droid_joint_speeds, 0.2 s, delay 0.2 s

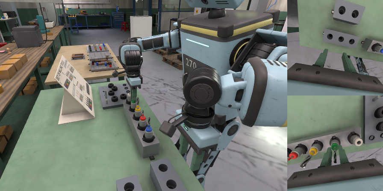R joints 89 27 -83 110 -100 95 -98, 397 -77 987, 0 0 -100, -1 -100 0, 22. L joints 131 76 -119 117 -84 87 -142, 378 401 1057, 0 0 -100, -1 -100 0, 46. Torso joints 499. Base. Camera 592 655 1413, -28 -83 -48, -95 32 1

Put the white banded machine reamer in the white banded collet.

[0.12, -0.01, 0.10, 0.02, 0.16, 0.11, 0.03, 0.80, 0.00, 0.00, 0.00, 0.00, 0.00, 0.00, 0.00, 0.58, 0.000, 0.000, 0.000, 0.00]
